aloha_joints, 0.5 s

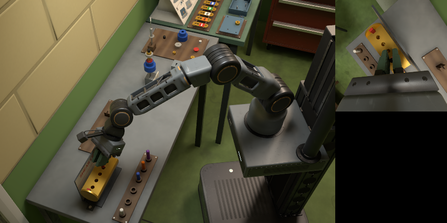R joints -13 40 73 22 36 143, 687 190 124, 47 34 -82, 58 -81 0, 11. Torso joints 498. Base. Camera 524 850 1128, -6 -64 -76, -99 11 -1
[-0.230, 0.705, 1.271, 0.387, 0.624, 2.497, 0.11, 0.498, 0.000, 0.000, 0.000]

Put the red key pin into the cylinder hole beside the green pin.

[-0.231, 0.716, 1.288, 0.402, 0.595, 2.478, 0.00, 0.498, 0.000, 0.000, 0.000]
